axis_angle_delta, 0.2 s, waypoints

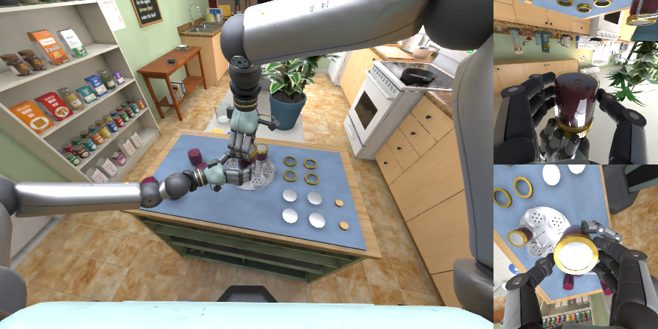R 534 7 1179, -1 0 -100, -91 42 1, 60, tips 0 -39 145, 23 34 147, 0 39 147, -23 30 146. L 529 10 1117, 44 -90 -2, 90 44 1, 60, tips 0 39 145, 23 -39 147, 0 -39 146, -23 -38 147. Base. Camera 135 2 1544, 67 1 -74, 1 -100 0

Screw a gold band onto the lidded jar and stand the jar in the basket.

right position: 0.0 -0.2 0.0; rotation: 0.00 0.00 -1.00 28.5; gripper: 4.6; thumb: 0.0 2.8 -0.7; index: 0.0 -1.6 -0.3; middle: 0.0 -1.6 -0.2; ring: 0.0 -1.2 -0.3
left position: 0.0 0.1 0.1; rotation: -0.58 0.63 0.52 0.5; gripper: 4.5; thumb: 0.0 -2.2 -0.5; index: 0.0 1.3 -0.2; middle: 0.0 1.3 -0.2; ring: 0.0 1.3 -0.1
base: 0.0 0.0 0.0
